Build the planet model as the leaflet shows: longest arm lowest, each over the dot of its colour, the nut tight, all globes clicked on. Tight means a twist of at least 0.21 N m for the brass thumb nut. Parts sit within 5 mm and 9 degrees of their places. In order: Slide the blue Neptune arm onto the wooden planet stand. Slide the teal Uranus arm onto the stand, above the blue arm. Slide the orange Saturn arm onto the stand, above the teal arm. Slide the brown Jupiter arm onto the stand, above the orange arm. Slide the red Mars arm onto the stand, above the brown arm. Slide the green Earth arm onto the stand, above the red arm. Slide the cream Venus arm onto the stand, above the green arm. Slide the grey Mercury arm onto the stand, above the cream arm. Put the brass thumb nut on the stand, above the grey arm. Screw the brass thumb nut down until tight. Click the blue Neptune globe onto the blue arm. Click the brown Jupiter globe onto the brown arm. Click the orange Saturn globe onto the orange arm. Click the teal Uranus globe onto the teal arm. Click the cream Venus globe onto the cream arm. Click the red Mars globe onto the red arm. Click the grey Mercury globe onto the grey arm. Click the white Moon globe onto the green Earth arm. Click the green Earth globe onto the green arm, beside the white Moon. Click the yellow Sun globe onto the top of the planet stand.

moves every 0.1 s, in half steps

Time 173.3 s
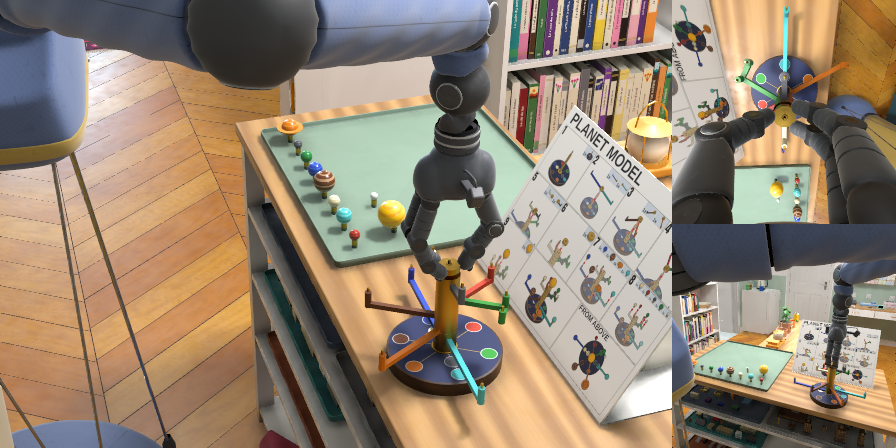C532 R535718573500600500401500488020t500477677i515519679m485519678e476597490

R497496504500594500500
R497496504500596500500
R497496504500598500500e501514497
R497496504500598500500
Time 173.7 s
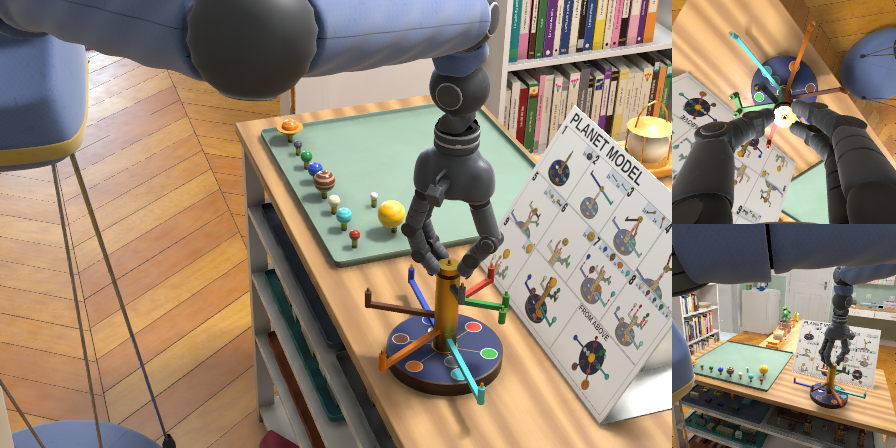C532 R535718573500600500417500556020t500476677i515518679m485519678e476599490

R497496504500598500500e497510495
R497496504499596498500
R497496504499594498500e499508498
R497496504500592500500
